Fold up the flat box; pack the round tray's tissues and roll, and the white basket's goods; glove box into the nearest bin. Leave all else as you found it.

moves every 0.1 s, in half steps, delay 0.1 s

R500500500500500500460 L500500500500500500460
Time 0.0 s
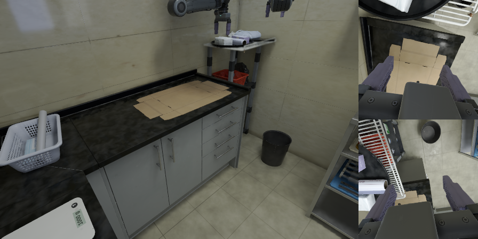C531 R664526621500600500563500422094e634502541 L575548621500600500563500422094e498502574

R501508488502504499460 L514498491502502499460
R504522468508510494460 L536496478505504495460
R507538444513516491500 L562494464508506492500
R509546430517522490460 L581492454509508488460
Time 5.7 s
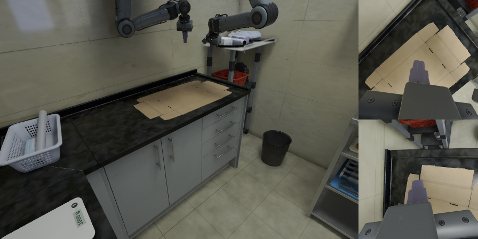C531 R556574604503584554577532445000e597516496 L509554590502594535597507476000e424521544

hold
R500498500 L500498500
hold
hold
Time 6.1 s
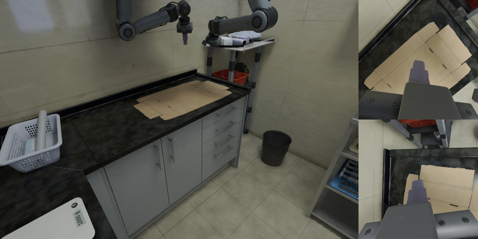C531 R556576604503584554577532445000e597520496 L509556590502594535597507476000e425525543

R485514478494502501500 L482522500498506501500
R468528453487504501500 L464544497493514502500
R452538435483506502500 L446560495489520503500
R449542428483508504500 L443566497488522505500
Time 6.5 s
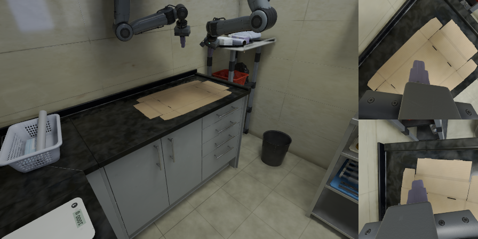C531 R553579599503587550576530443000e596520496 L505560590503595532596507471000e421525539

R448544426481510504500 L439570496490524506500
R448544424479508503500 L439570496489524503500
R446542423481508504500 L437570497488524505500
R449542422481508504500e470508497 L439570496488524505500
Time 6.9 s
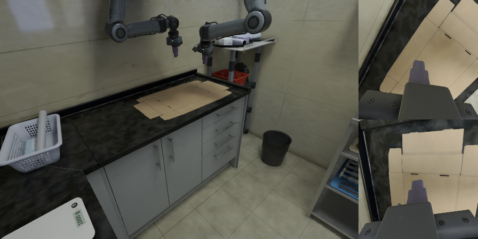C531 R540589581504594535571522433000e591522496 L490578589504598521587507452000e418525523

R446542425481508504500e466508496 L437570497488522505500
R446544425479508503500e460506488 L439570496488522505500
R446544423479508503500e455502481 L439570496488524505500
R446544425481508504500e452500476 L437570497488524505500
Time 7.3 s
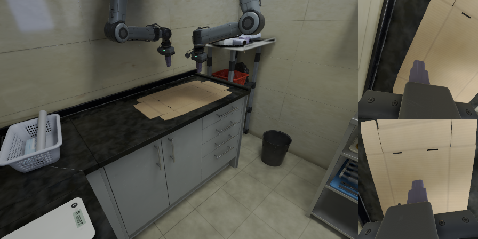C531 R528599564503598520566513426000e583523494 L476593588503599512577505436000e421525513

R448546426481508504500e449496473 L439570498491524504500e485500519
R451548431481508504500e447494473 L443568497491522504500e479498528
R459548441483508504500e448492475 L449560498491518504500e482498531
R468544453485506503500 L463550499491516504500e489500528
